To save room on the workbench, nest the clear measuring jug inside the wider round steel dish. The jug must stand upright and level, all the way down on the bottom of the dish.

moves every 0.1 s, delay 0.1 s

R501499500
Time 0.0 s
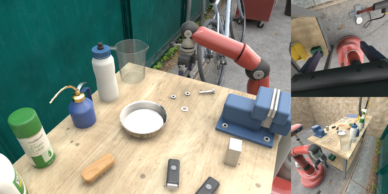C539 R545666489500600500549500587110e621646469

R501497500
R501492500e500492500
R501484500e501483500
R501477501e500477500
R501472501e497478501
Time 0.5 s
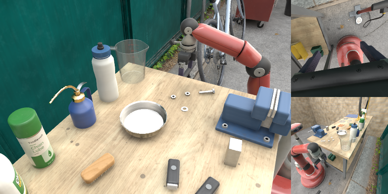C539 R545660489500600500549500587110e620640469

R501473500e497478501
R501475500e499479501
R501478500e500478500
R501477501e500478500
R502477500e500478500
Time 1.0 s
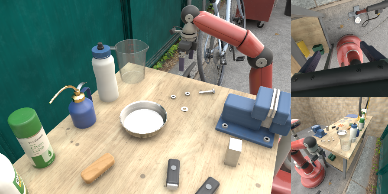C539 R545647489500600500549500587110e619629469

R502478500e500479500
R501481500e501479499
R501486501e503478498
R501492500
hold
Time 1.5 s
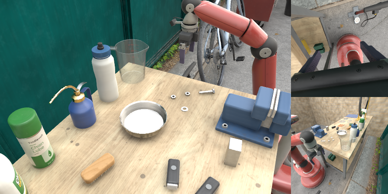C539 R545639489500600500549500587110e621618469

hold
hold
hold
R498493500501499503487
R493486500502499507474
R487478498503498511500
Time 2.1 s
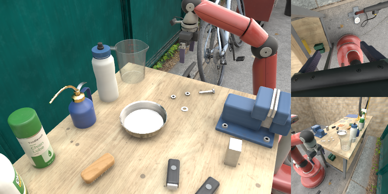C539 R544637489498600501548500588102e620619469

R482473497503497514476
R478470496504497516500
R477469495504497517487
R475469493505497517500
R474470493505497517487
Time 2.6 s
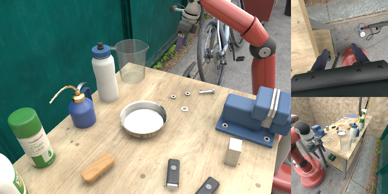C539 R533623486471596506542507590058e618619469

R472471492505497517500
R471471490505496517487
R470472488506496517500
R469473488506496517500
R467475487506497517500
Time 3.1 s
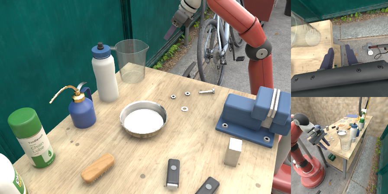C539 R518608481444582511534511593032e613620467

R466475485506497517500
R465476483507496517500
R463477482507496517500
R462479482507497516500
R464481482507497515500
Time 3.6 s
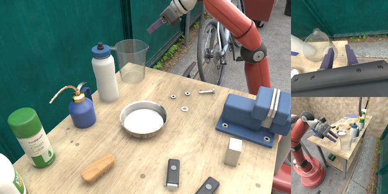C539 R499596471421560514525509596032e606623465

R472486485505497512500
R481490490504498508500
R491493495
R497497498501500502500
hold
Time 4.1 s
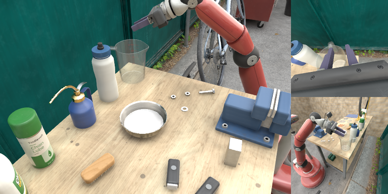C539 R487591465413546515520506598032e600625462

hold
R502506503
R501513505500501499500
R499521507499502498500
R495527507499502498500
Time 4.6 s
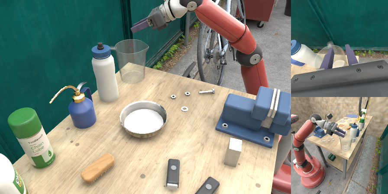C539 R487595466413547516521506598032e606623463

R492529506
R491524505500501499500
R492519503
R494513502500500500500
R499506501
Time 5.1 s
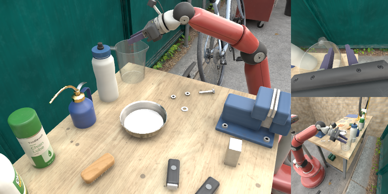C539 R482608468414549518523506597032e609622464

R501501501
hold
R501499501500500500468
hold
hold
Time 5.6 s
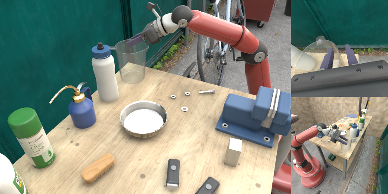C539 R482609469414549518523506597016e609622464

hold
hold
hold
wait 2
R503491499
R505483497
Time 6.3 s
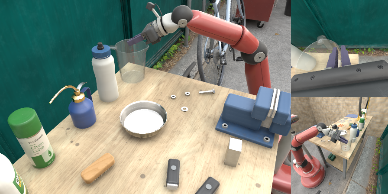C539 R482607468415549518523506597010e608622464

R512474489500498501500
R520470480500496502500
R527471470500494504500
R529478463500493504500
R527484458500492504500
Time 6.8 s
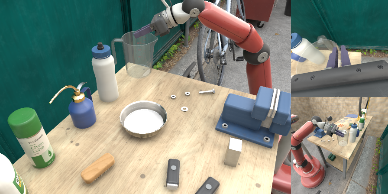C539 R492596457412545511516506599010e614620461

R523489455500492504500
R518493451500491504500
R514495449500490503500
R507497448500490503500
R500498448499491502500
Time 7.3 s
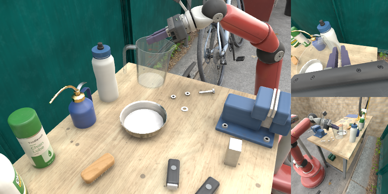C539 R501592431408540497499506600010e622618458

R493499448499491502500
R488500450499490501500
R484501453500491501500
R482500457500492501500
R484500465499494501500
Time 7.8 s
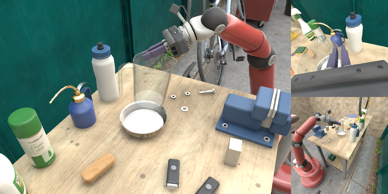C539 R495593405409539482483506598010e608622452

R487499476499495500500
R494498488
hold
hold
hold
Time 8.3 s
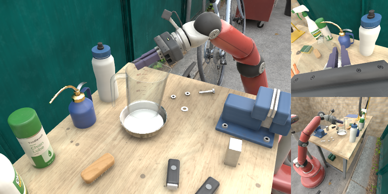C539 R491593399410539478479507598010e601626448

hold
hold
hold
R503498501
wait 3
R499505498500500499500
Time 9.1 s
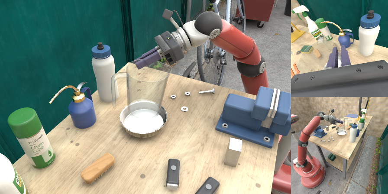C539 R491593399410539478479507598010e601626448

R496513495501500496500
R493522495501500494500
R493526496501500493500
R496520499501500495500
R499514500500500497500
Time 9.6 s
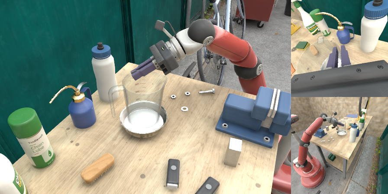C539 R488604397415548479480506598010e598628446

hold
R502501501
hold
R501499500500500500500
hold
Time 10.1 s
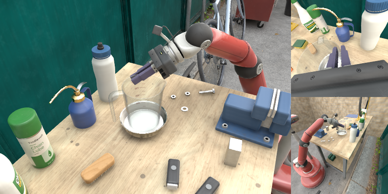C539 R488605397415548479480506598010e598627447

hold
R502499501500500500522
hold
hold
R501499500
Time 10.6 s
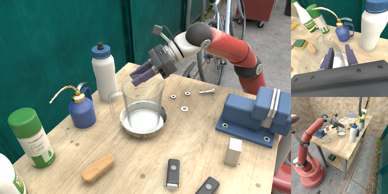C539 R488605397415549479480506598032e598627447

R502498500
R505493501500500501500
R510486502
R518478503500500502500
R525474504500500502500
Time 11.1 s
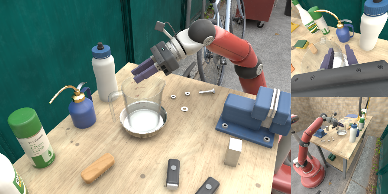C539 R491600397414547479480506598032e599627446

R533471506499500503500
R538474507
R540477508
R536483507
R529488505
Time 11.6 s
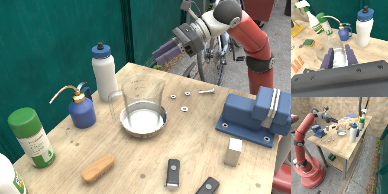C539 R509588401413545479480506598032e612621450

R522492504
R512496502
hold
hold
hold
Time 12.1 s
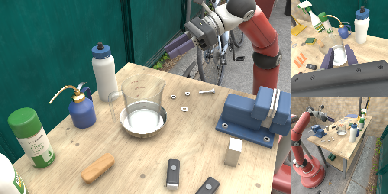C539 R515586402413545479480506598032e616620452

hold
hold
hold
hold
hold
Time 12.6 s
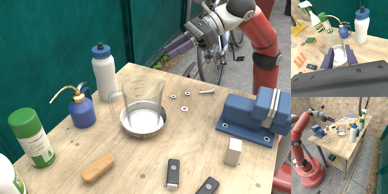C539 R515586402413545479480506598032e616620452

hold
hold
hold
hold
hold
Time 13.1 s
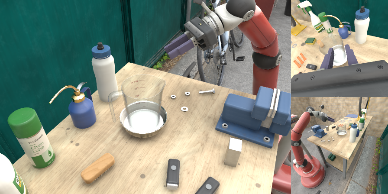C539 R515586402413545479480506598032e616620452

done
